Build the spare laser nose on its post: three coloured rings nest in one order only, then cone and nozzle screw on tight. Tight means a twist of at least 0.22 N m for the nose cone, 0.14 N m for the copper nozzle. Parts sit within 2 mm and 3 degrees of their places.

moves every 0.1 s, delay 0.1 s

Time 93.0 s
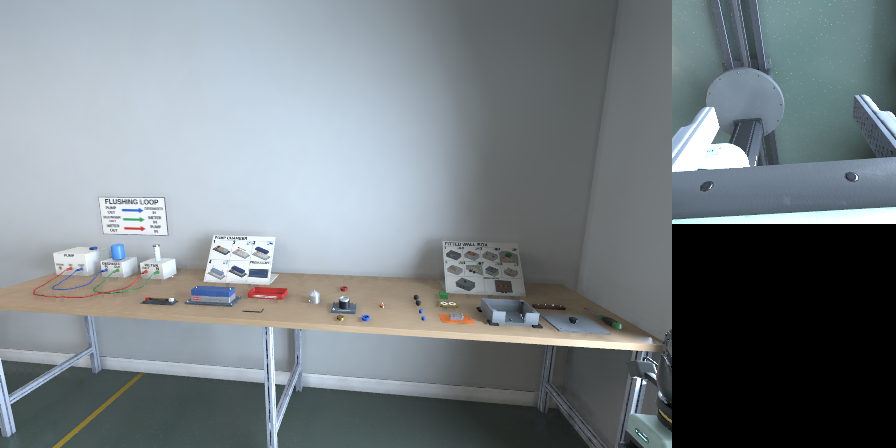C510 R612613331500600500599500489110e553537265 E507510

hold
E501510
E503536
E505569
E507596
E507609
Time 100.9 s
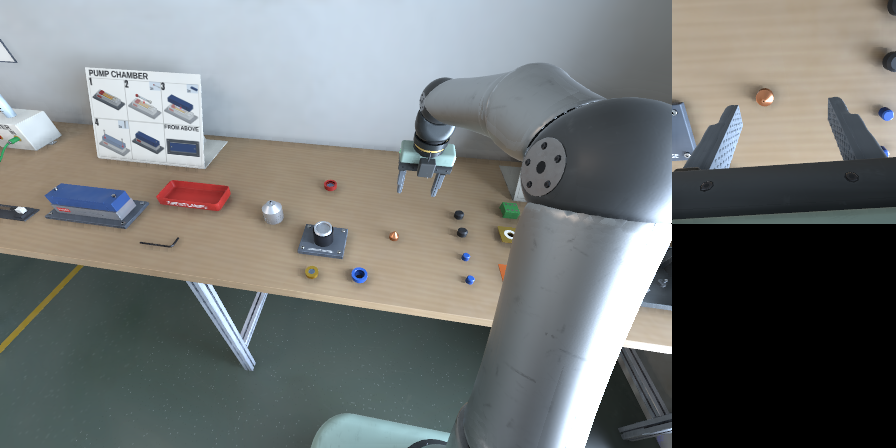C546 R547616391502599511599500484059e550533295 E510546

R462512535502500500500
R462512535502500500500
R462513535502500500500
R462514534502500500500
R462515535503500499500
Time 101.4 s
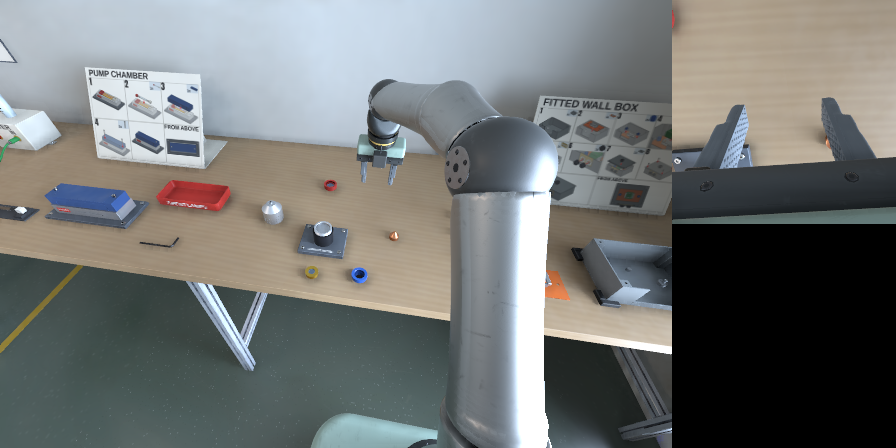C546 R526623410502599514599500484059e543545313 E510546

R462516535
R463517534502500500500
R464519534502500500500
R464520533503500500500
R469522529
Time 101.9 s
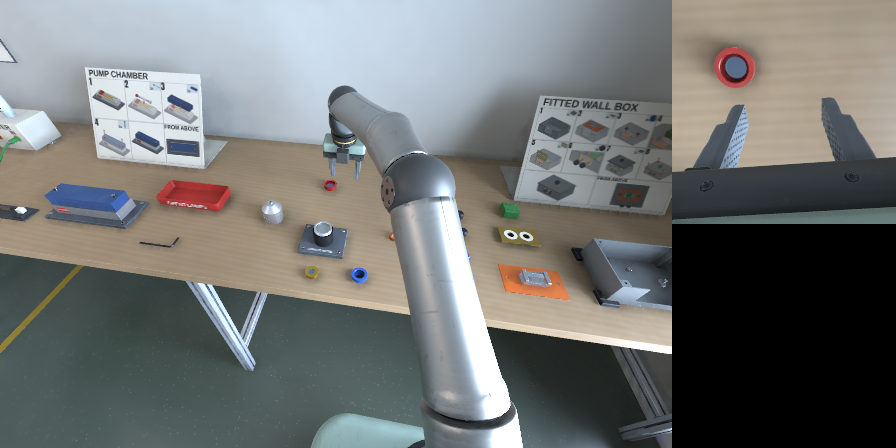C546 R505632429503599517599500484059e530566331 E510546

R476522523502500500500
R485519515503500500500
R492515508
R498507503
R499503502501499500500
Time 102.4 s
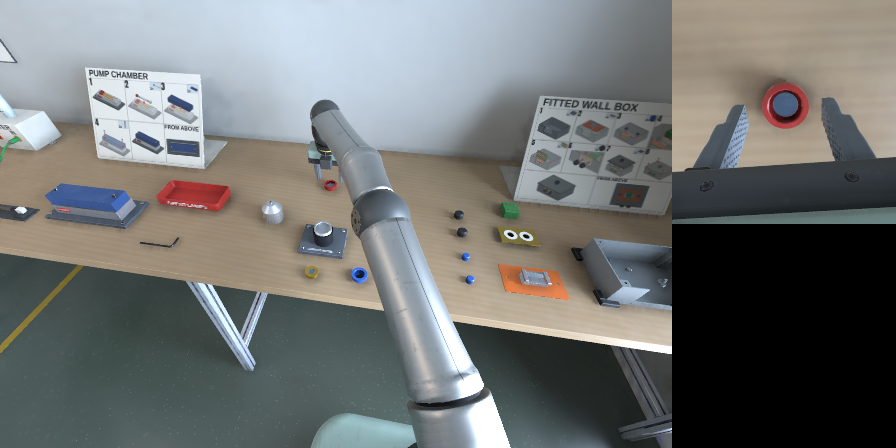C546 R495643438503598520599500484059e520589340 E510546

hold
hold
R501508499
R502515498
R502514499500501499500
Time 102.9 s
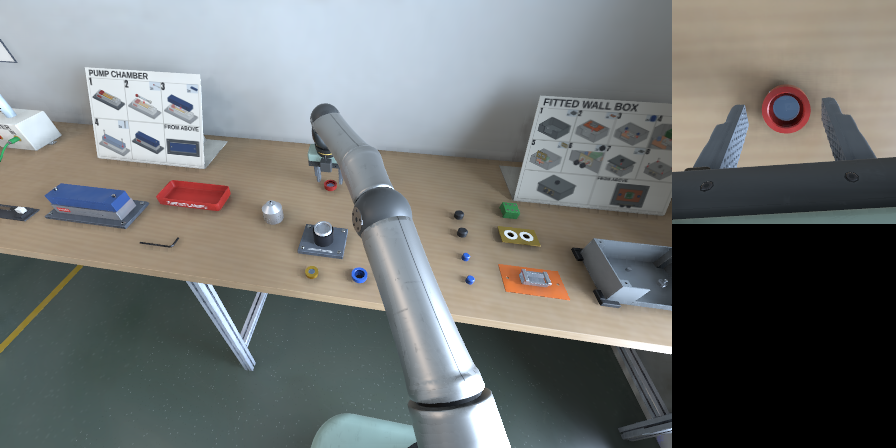C546 R496645438503598521599500485059e521588339 E510546

R500509500
R499505500
hold
hold
hold
R500500500500500500460
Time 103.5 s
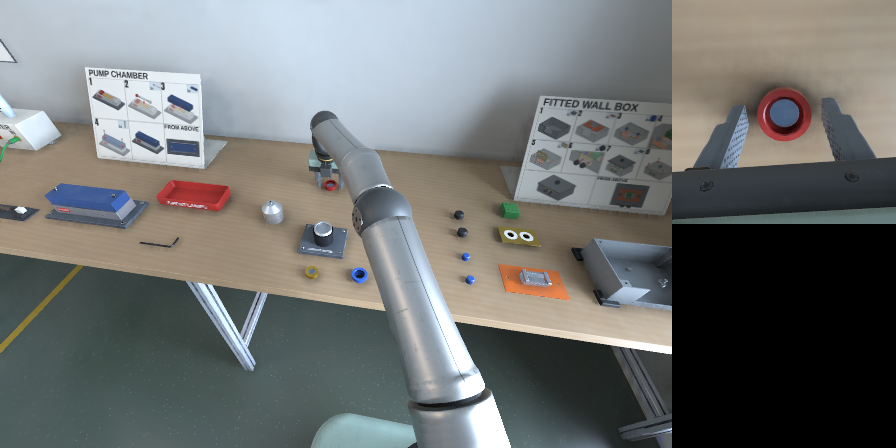C546 R496649438504598521599499484059e521588339 E510546

R500500500500500500460
R500500500500500500460
R500500500500500500490
R500500500500500500490
R500500500500500500490
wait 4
R500492493
R499485483
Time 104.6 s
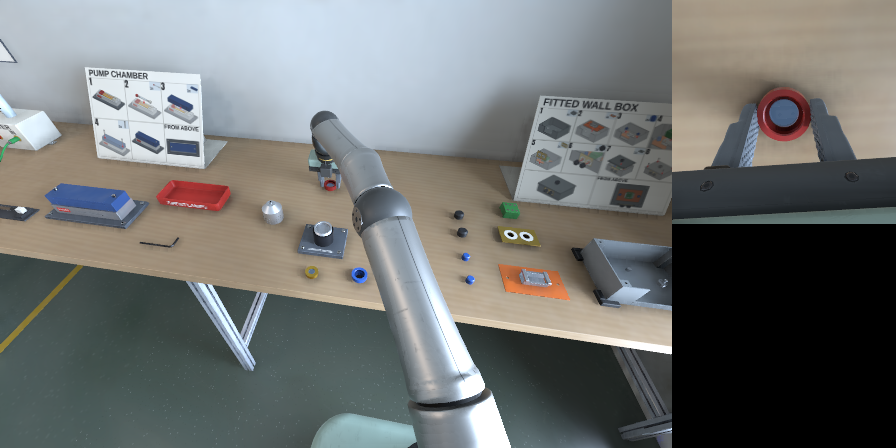C546 R496649438504598521599499484041e521588339 E510546

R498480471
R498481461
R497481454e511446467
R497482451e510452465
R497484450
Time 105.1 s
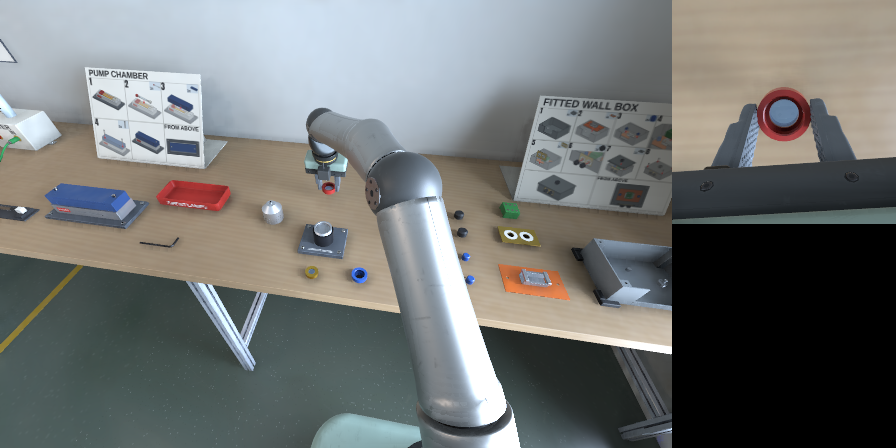C546 R495639421504598522599500484041e525561326 E510546

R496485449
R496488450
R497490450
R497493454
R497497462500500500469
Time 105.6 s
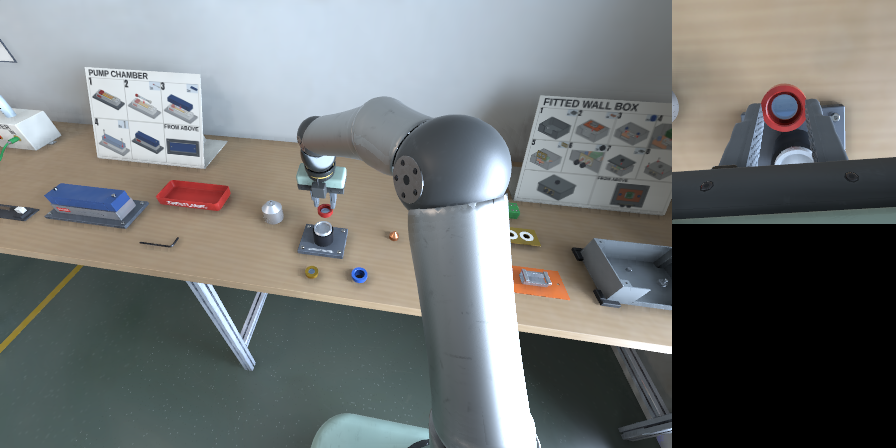C546 R493631392504598521599500484031e528540304 E510546

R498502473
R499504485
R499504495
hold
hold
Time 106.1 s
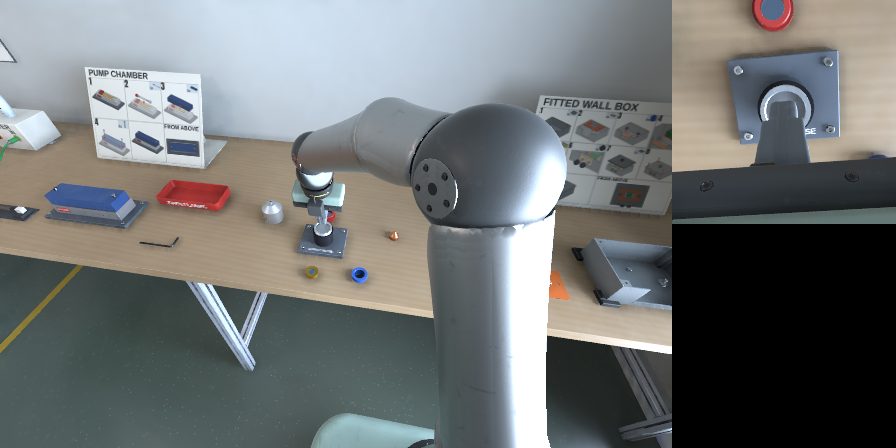C546 R492632380504598522599500484000e528534295 E510546

R501499501494504501540
R501499504487509503540
R502501508485511504540
R502503511485511504527
R502505512486510505500
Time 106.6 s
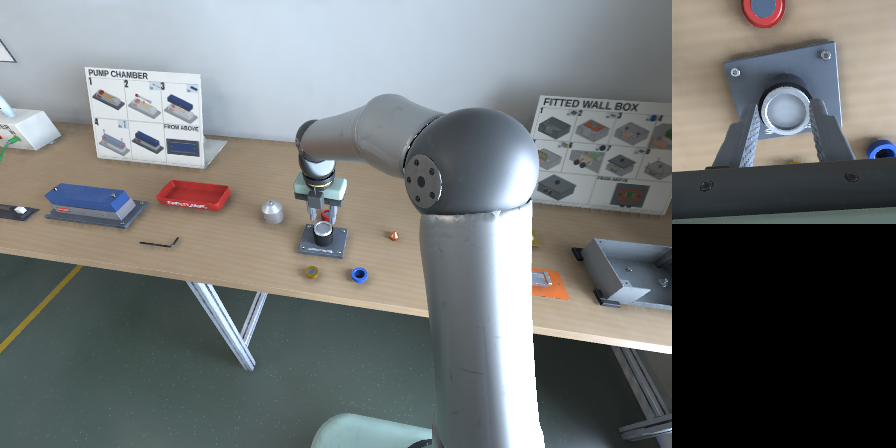C546 R493632381502600506596500473040e529539303 E510546

R502507513486510506500
R502507513486511506500
R502507514486511507500
R502507514487510508500
R502507514487510508500
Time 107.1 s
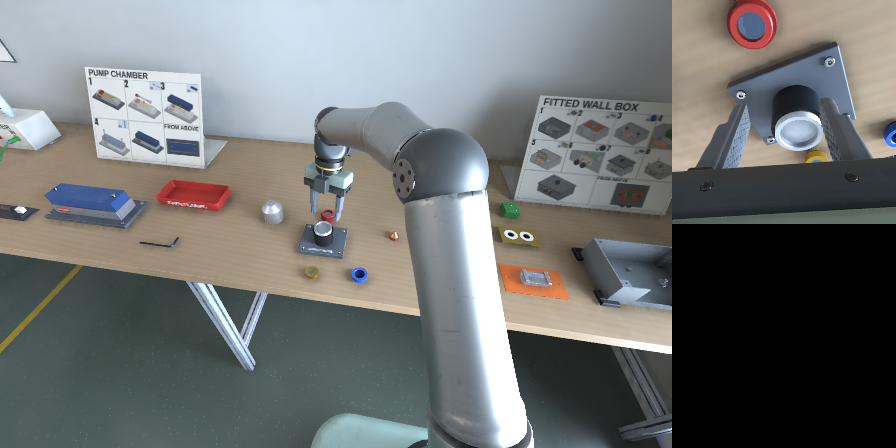C546 R494635389490597479589500454056e530552319 E510546

R500508513487510508500
R500508514488511509500
R500507514488511509500
R501507513488510510500
R500507512489510511500
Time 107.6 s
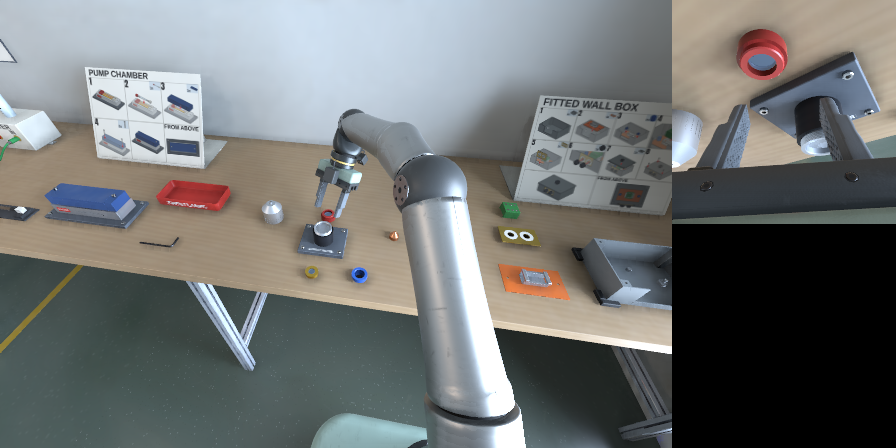C546 R494639396469586461578500437056e535570334 E510546

R499506510490511511500
R498505507490511511500
R498503504491510510500
R499501502494506507500
hold
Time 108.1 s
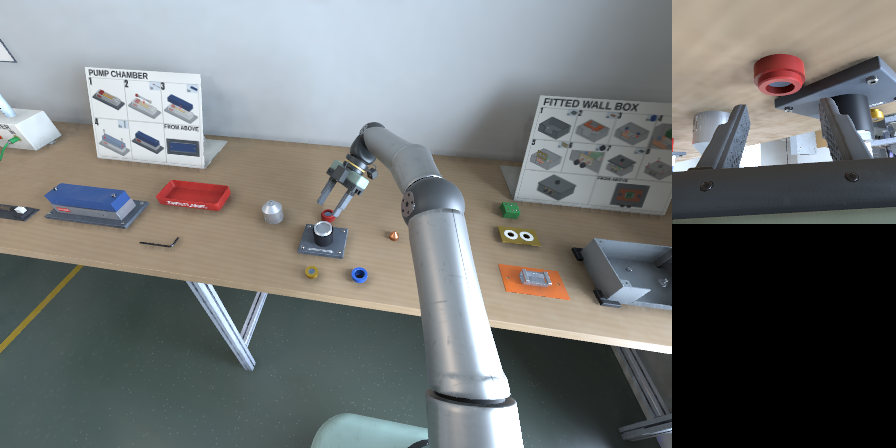C546 R494642401444569454564500423056e542584341 E510546

hold
hold
R500510500
R500519500
R500517500
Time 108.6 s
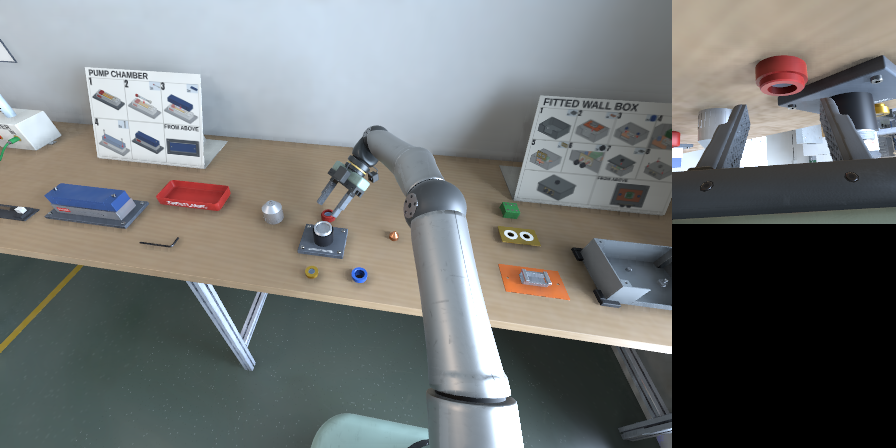C546 R493643401442567454562500422056e543586341 E510546

R500510500
R500506500
hold
hold
hold
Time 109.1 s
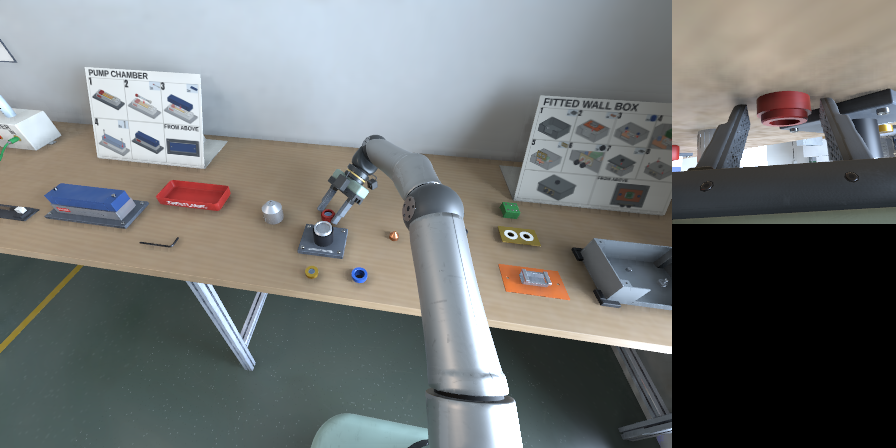C546 R493649401442567453562500422056e543588342 E510546

R500500500500500500460
R500500500500500500460
R500500500500500500460
R500500500500500500490
R500500500500500500490
R500500500500500500490
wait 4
R500494500
R501489500501500499500
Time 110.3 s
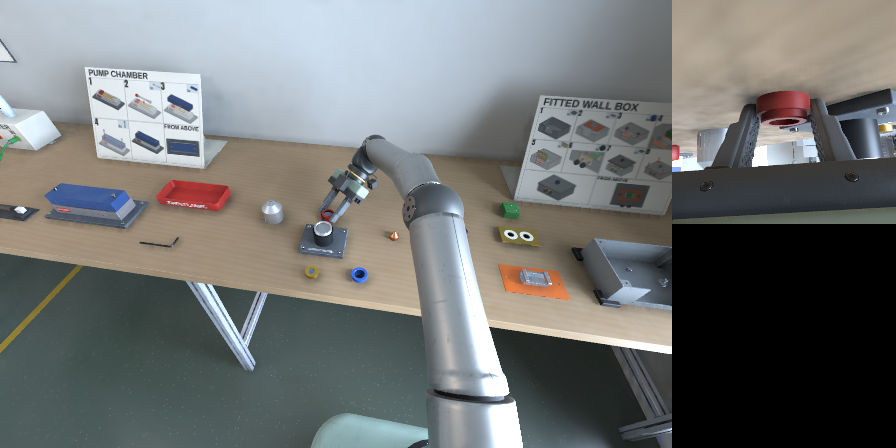C546 R493649401442567454562500422041e543588342 E510546

R505489503505502493500
R509494507509503488500
R510495508511504486500
R511496508511504485500
R511495508511504484500
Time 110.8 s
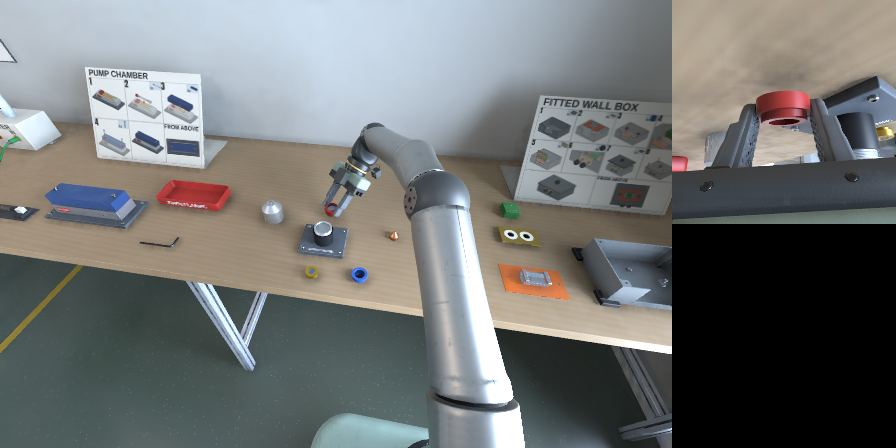C546 R497644404451580464559500419041e541577338 E510546

R511496508511504484500
R510497507510503484500
R510497507510504484500
R510498508510504484500
R509498507510504484500
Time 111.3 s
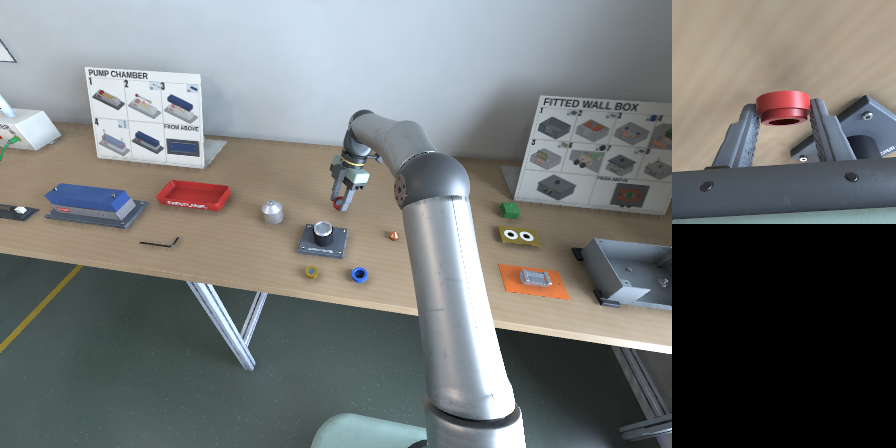C546 R502643408476596485553500415040e534565330 E510546

R508499506509504484500
R508499506509504484500
R508501506509504483500
R507502505508503483500
R507501505508503483500
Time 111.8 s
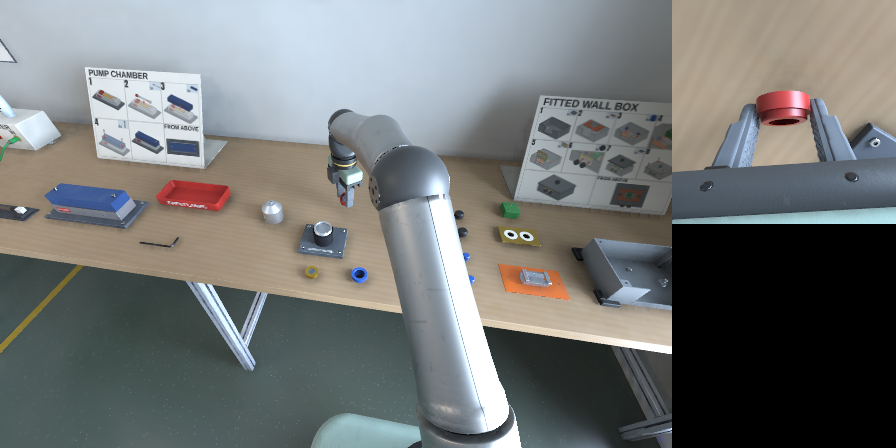C546 R507642412506600503546500411040e523560324 E510546

R506502504508504483500
R505503504508504483500
R505503503508504483500
R504504502507504483500
R502504502507504483500
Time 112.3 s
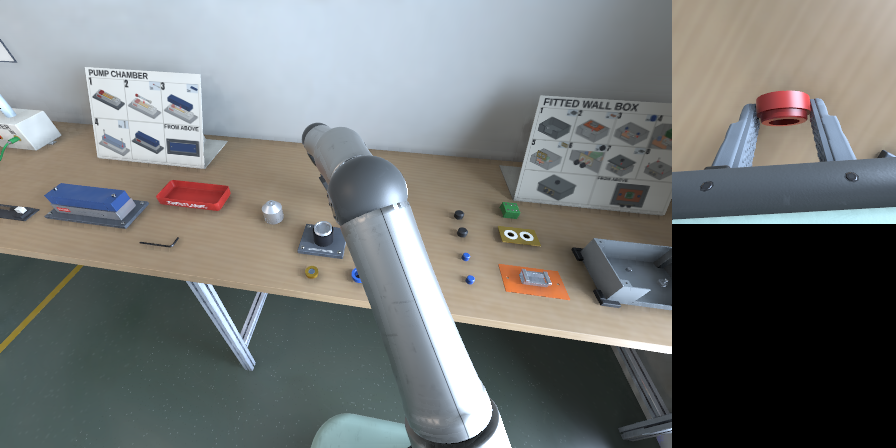C546 R511644414538591517540500408040e509562321 E510546

R502505502507504482500
R502505501506503483500
R501505501503502490500
R500504500
R501503500
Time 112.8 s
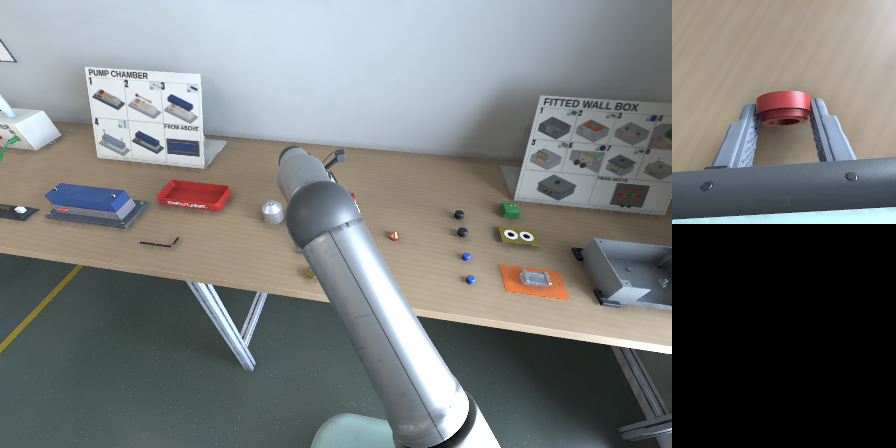C546 R512646415563574523534500406040e497570320 E510546

R500504499
hold
hold
hold
R499500501500500500516
hold
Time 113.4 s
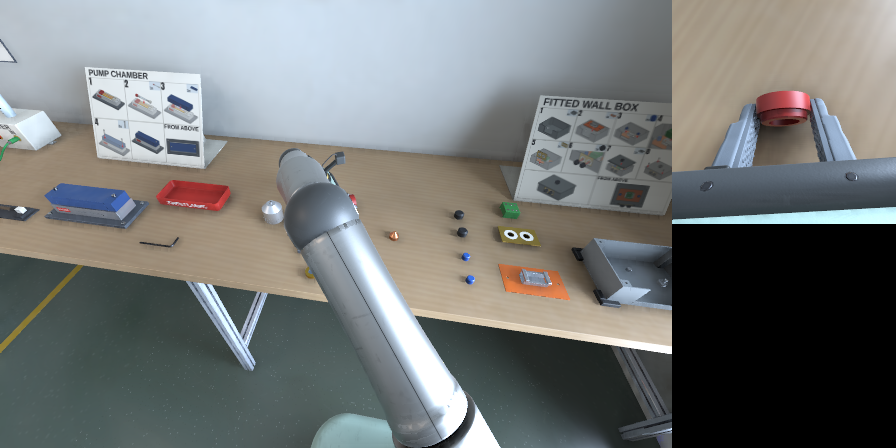C546 R512647415563574523534500406040e496571320 E510546

R500500500
hold
R500499500499500504500
R500499500497500511500
R502499500495500516500
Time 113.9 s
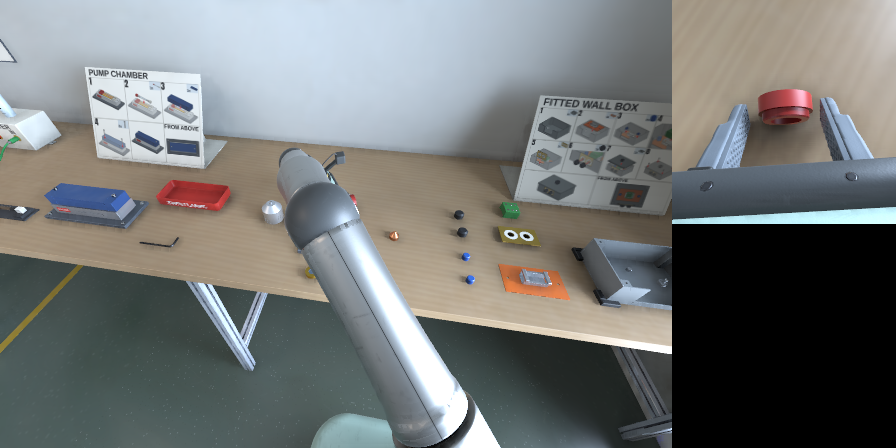C546 R512647415561576522534500406056e497570320 E510546

R501499500494500518500
R500499500493500518500
R500498500493500517500
R501499500494500517500
R501499501494500518500
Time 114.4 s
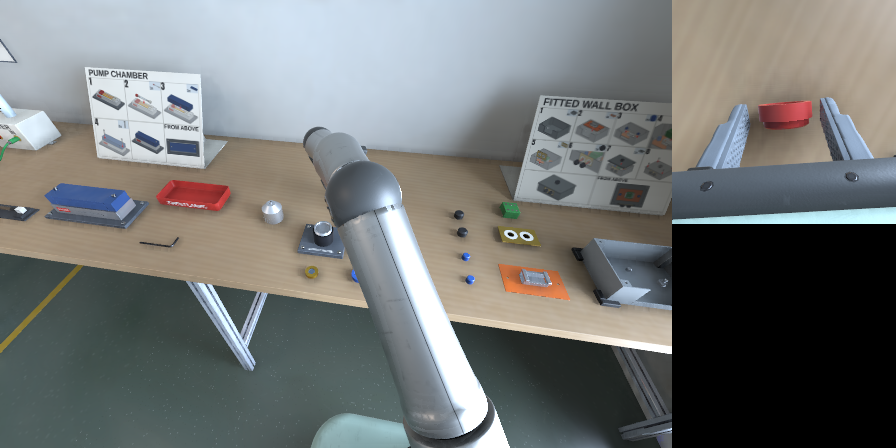C546 R512647415534593512534500406056e511564324 E510546

R501499501494500518500
R501501500494500518500
R501500500494500518500
R501500501494500518500
R500501500494500518500
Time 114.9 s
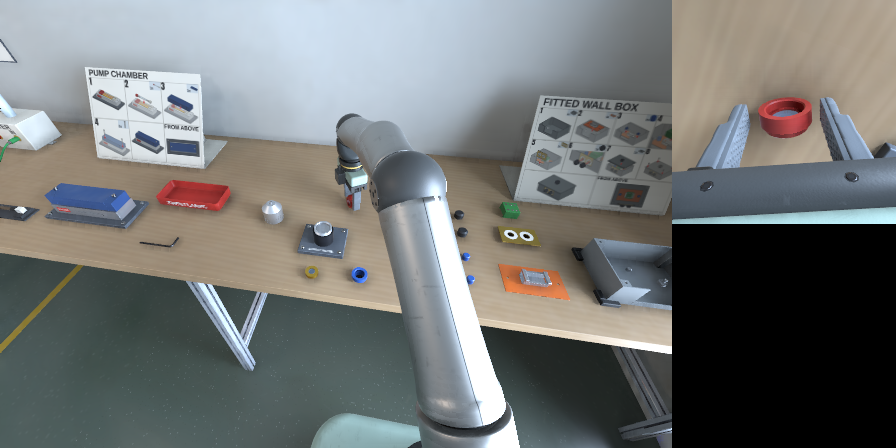C546 R512646415501600501534500406056e526564328 E510546

R501501500494500517500
R501501500494500517500
R501501500494500518500
R501501500493500518500
R501501500493500518500
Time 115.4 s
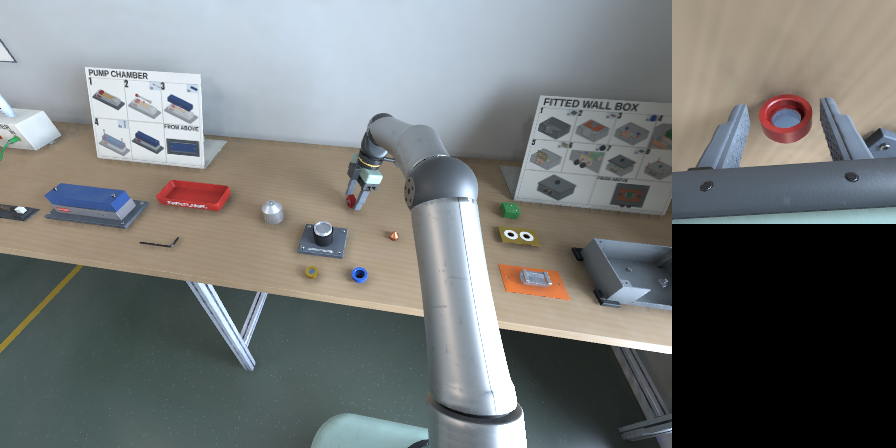C546 R513647415468594489533501406056e540570334 E510546

R500501500494500517500
R500501500494500517500
R500502500494500518500
R501502500494500518500
R500501500495500514500
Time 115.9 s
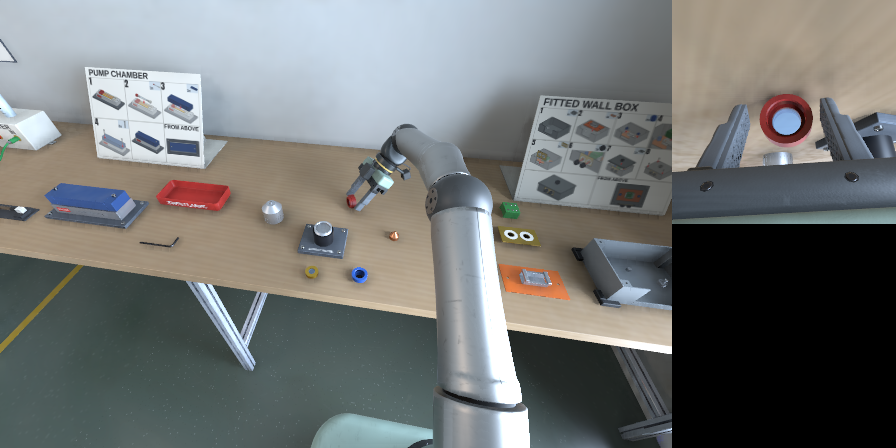C546 R513647415439576478534500406056e552582339 E510546

hold
hold
hold
hold
R500501499
R499501499500500500460
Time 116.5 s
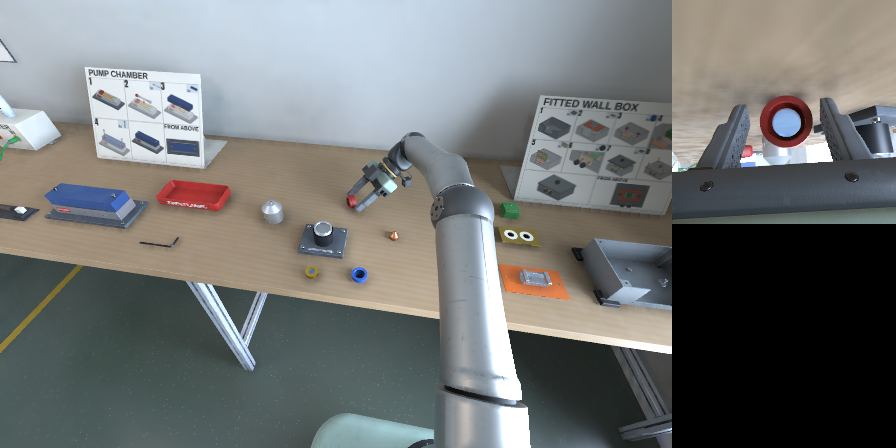C546 R513647415430567475534500406056e555588341 E510546

R499500499500500500460
R500500500500500500460
R500500500
hold
hold
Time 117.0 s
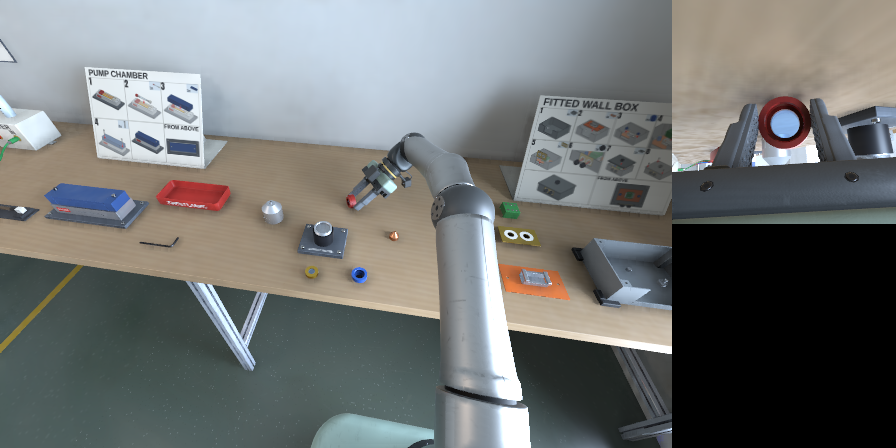C546 R513648415430567475534500406041e555588341 E510546

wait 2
R500494500
R500488500501500499500
R500484499503498493500
R499483498504496487500
R497482495506496485500
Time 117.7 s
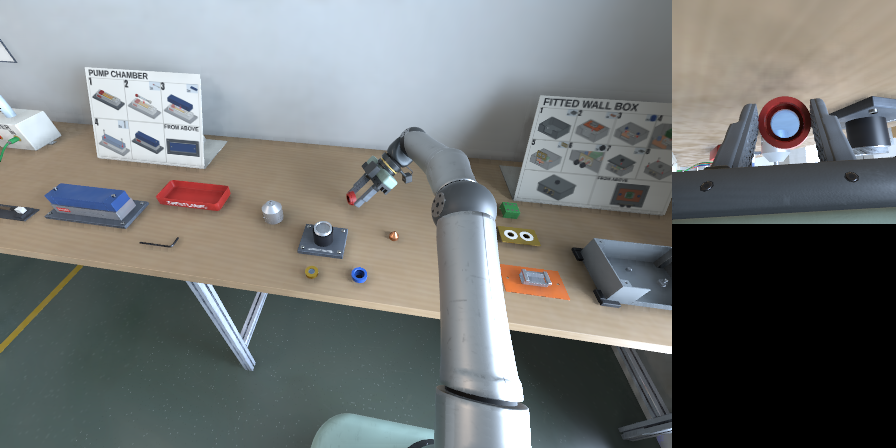C546 R513643415434571476535501406041e554584340 E510546

R497484493506496484500
R496485491506496484500
R494488490507495484500
R494489487507495484500
R493489486507496485500
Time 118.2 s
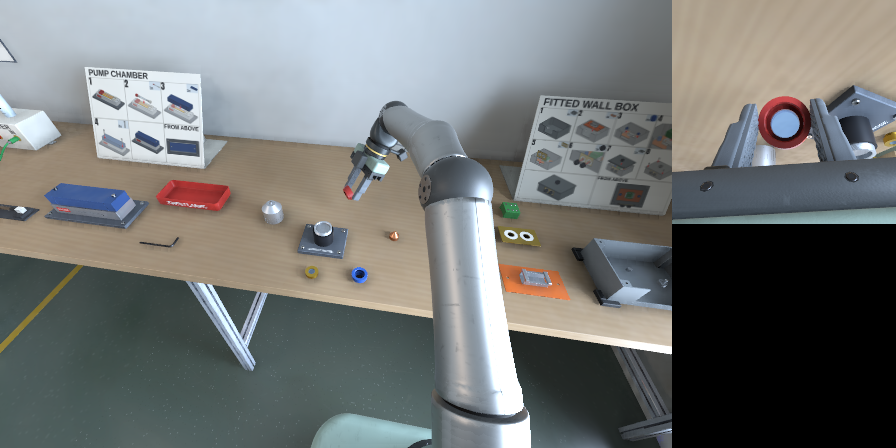C546 R511635411460590481542500409041e543568333 E510546

R492490485508496485500
R491492484508496485500
R490494483508496485500
R491495482508495485500
R490495481508495485500
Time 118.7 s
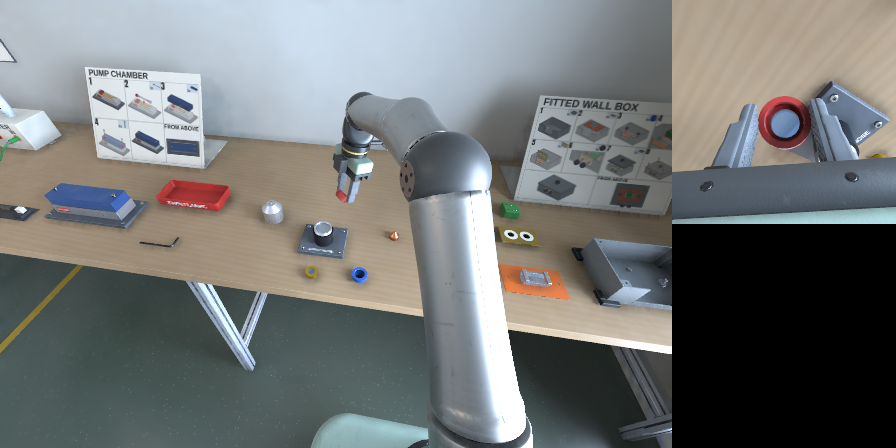C546 R506630402488599494550501413041e532552319 E510546

R489496482509496486500
R490497482509496486500
R490498482509496486500e485486476
R489499483510496486500
R490500484510496486500
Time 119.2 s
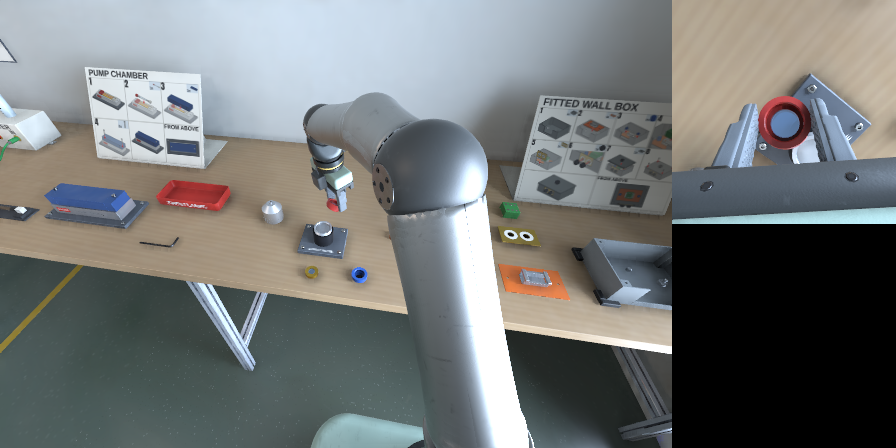C546 R501629392515598511557501418041e522542305 E510546

R491501484510496486500
R491502485510496486500
R492503487510496486500
R493504489510496486500
R494504491511496487500
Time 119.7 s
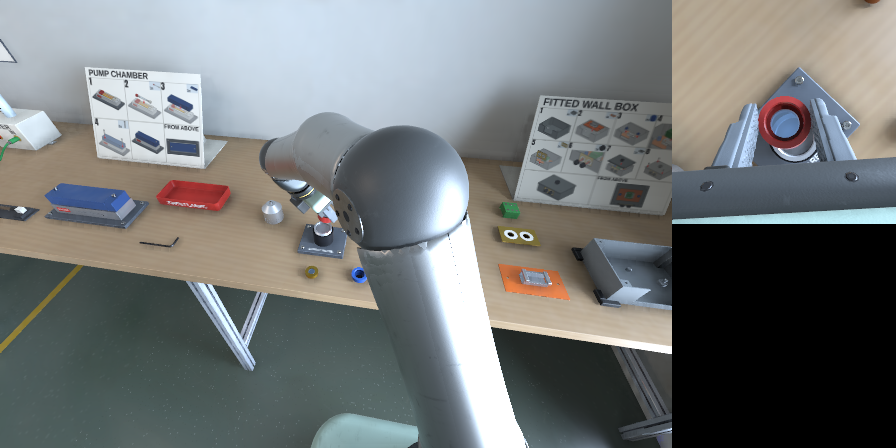C546 R496630383538587532564500423041e512538294 E510546

R495504492510496488500
R498502495506497493500
hold
R500500500
hold
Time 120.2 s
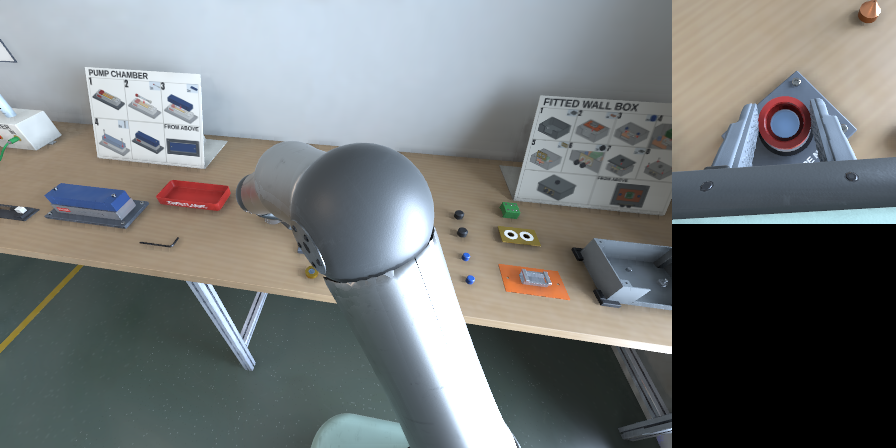C546 R494631380549574546568500427041e506538289 E510546

hold
R501500500
hold
R501500500
hold
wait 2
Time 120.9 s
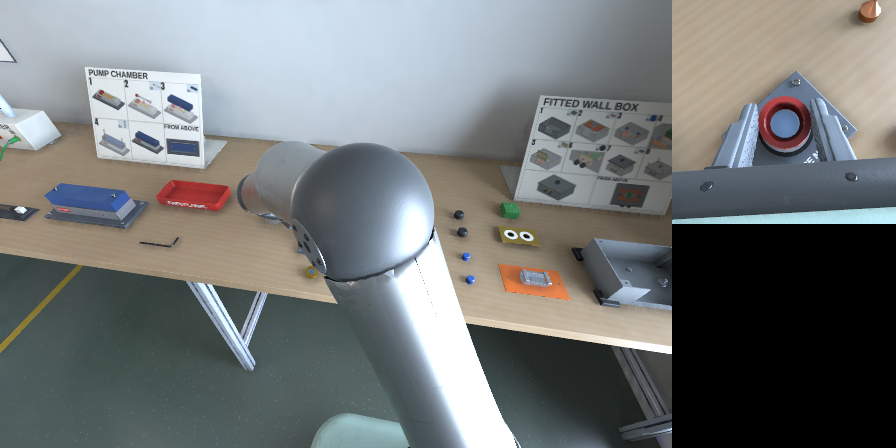C546 R494631380549574546568500427041e506538289 E510546

R500501500
R500503501
R500505501
R500505500
R500505500
R500505500
